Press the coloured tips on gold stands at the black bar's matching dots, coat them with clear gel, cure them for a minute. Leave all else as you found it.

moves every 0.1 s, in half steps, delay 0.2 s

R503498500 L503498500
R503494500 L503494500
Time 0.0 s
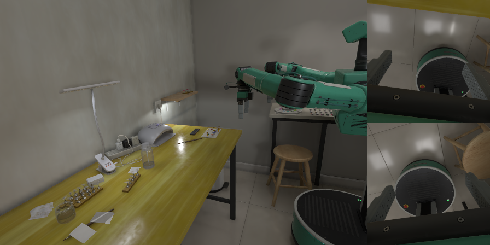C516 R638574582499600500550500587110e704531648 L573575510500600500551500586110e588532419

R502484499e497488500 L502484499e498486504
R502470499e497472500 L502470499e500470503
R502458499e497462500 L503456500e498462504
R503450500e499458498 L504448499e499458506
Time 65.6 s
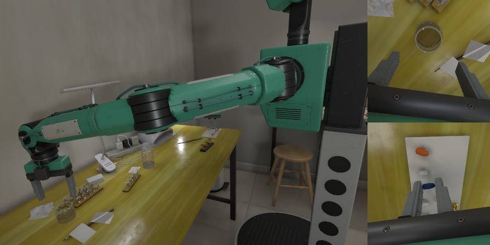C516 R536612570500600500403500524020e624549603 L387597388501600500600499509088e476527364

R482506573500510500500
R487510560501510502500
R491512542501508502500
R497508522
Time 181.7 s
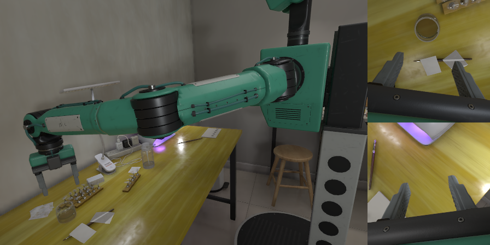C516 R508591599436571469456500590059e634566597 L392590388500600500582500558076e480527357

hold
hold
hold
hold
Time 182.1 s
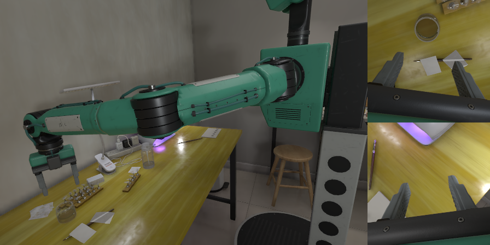C516 R508591599436571469456500590059e634566597 L392590388500600500582500558076e480527357

hold
hold
hold
hold
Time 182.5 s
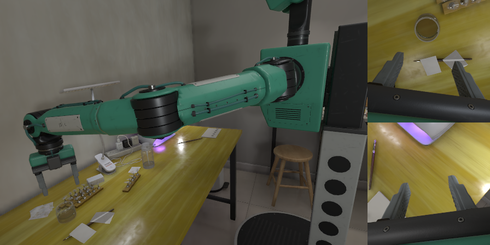C516 R508591599436571469456500590059e634566597 L392590388500600500582500558076e480527357

hold
hold
hold
hold
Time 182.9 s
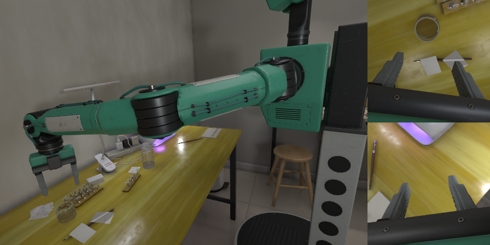C516 R508591599436571469456500590059e634566597 L392590388500600500582500558076e480527357

hold
hold
hold
hold
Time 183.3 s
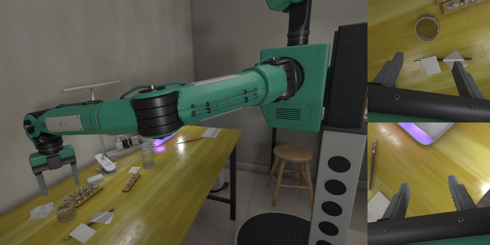C516 R508591599436571469456500590059e634566597 L392590388500600500582500558076e480527357

hold
hold
hold
hold
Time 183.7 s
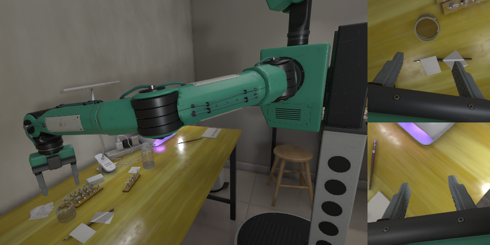C516 R508591599436571469456500590059e634566597 L392590388500600500582500558076e480527357

hold
hold
hold
hold
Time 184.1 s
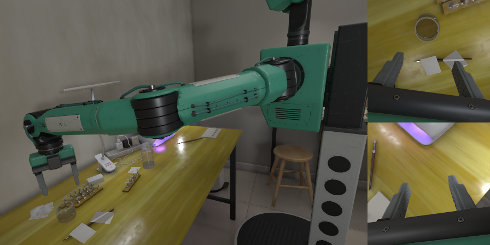C516 R508591599436571469456500590059e634566597 L392590388500600500582500558076e480527357

hold
hold
hold
hold
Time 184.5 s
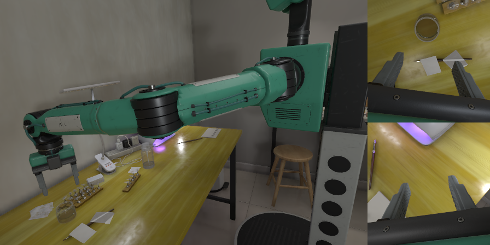C516 R508591599436571469456500590059e634566597 L392590388500600500582500558076e480527357

hold
hold
hold
hold
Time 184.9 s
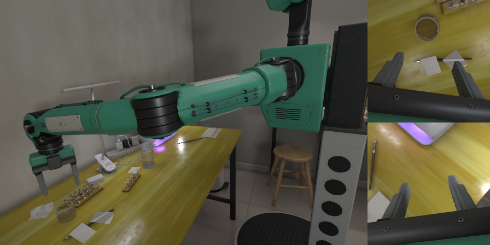C516 R508591599436571469456500590059e634566597 L392590388500600500582500558076e480527357

hold
hold
hold
hold
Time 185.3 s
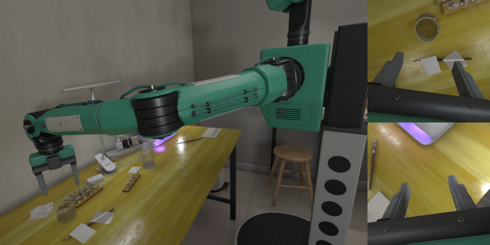C516 R508591599436571469456500590059e634566597 L392590388500600500582500558076e480527357

hold
hold
hold
hold
